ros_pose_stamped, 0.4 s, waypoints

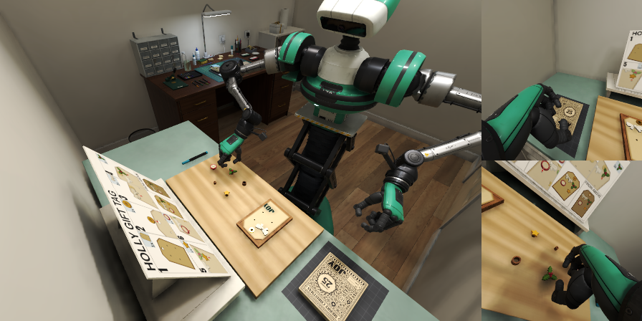R 476 -197 915, 6 -2 -100, 96 -27 6, 16, tips 17 26 106, 17 69 107, 6 44 74, -10 40 66, -21 39 59. L 490 304 1020, 50 -42 -76, -79 -57 -20, 14, tips 17 -26 106, 17 -68 108, 7 -43 74, -10 -40 66, -21 -39 60. Base. Camera 953 272 1543, -56 -48 -67, -65 76 0
right_pose: {position: {x: 0.4755, y: -0.1975, z: 0.9154}, orientation: {x: 0.796, y: 0.605, z: 0.019, w: 0.025}}
right_gripper: {position: 0.0157}
right_thumb: {thumb_x: 0.0172, thumb_y: 0.0256, thumb_z: 0.1062}
right_index: {index_x: 0.0170, index_y: 0.0689, index_z: 0.1074}
right_middle: {middle_x: 0.0061, middle_y: 0.0436, middle_z: 0.0743}
right_ring: {ring_x: -0.0095, ring_y: 0.0400, ring_z: 0.0658}
right_little: {little_x: -0.0215, little_y: 0.0387, little_z: 0.0595}
left_pose: {position: {x: 0.4900, y: 0.3035, z: 1.0205}, orientation: {x: 0.818, y: -0.456, z: 0.343, w: 0.066}}
left_gripper: {position: 0.0141}
left_thumb: {thumb_x: 0.0170, thumb_y: -0.0263, thumb_z: 0.1061}
left_index: {index_x: 0.0174, index_y: -0.0675, index_z: 0.1081}
left_middle: {middle_x: 0.0065, middle_y: -0.0433, middle_z: 0.0740}
left_ring: {ring_x: -0.0096, ring_y: -0.0399, ring_z: 0.0658}
left_little: {little_x: -0.0214, little_y: -0.0387, little_z: 0.0595}
base: {forward: 0.0000, left: 0.0000, turn_left: 0.000}

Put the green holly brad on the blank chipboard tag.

right_pose: {position: {x: 0.4766, y: -0.1941, z: 0.8675}, orientation: {x: 0.807, y: 0.589, z: 0.018, w: 0.026}}
right_gripper: {position: 0.0166}
right_thumb: {thumb_x: 0.0171, thumb_y: 0.0254, thumb_z: 0.1062}
right_index: {index_x: 0.0170, index_y: 0.0688, index_z: 0.1074}
right_middle: {middle_x: 0.0063, middle_y: 0.0432, middle_z: 0.0746}
right_ring: {ring_x: -0.0095, ring_y: 0.0400, ring_z: 0.0654}
right_little: {little_x: -0.0213, little_y: 0.0391, little_z: 0.0590}
left_pose: {position: {x: 0.4900, y: 0.3035, z: 1.0204}, orientation: {x: 0.818, y: -0.456, z: 0.343, w: 0.066}}
left_gripper: {position: 0.0144}
left_thumb: {thumb_x: 0.0167, thumb_y: -0.0255, thumb_z: 0.1067}
left_middle: {middle_x: 0.0065, middle_y: -0.0433, middle_z: 0.0741}
left_ring: {ring_x: -0.0097, ring_y: -0.0398, ring_z: 0.0657}
left_little: {little_x: -0.0214, little_y: -0.0385, little_z: 0.0596}
base: {forward: -0.0001, left: -0.0001, turn_left: 0.000}
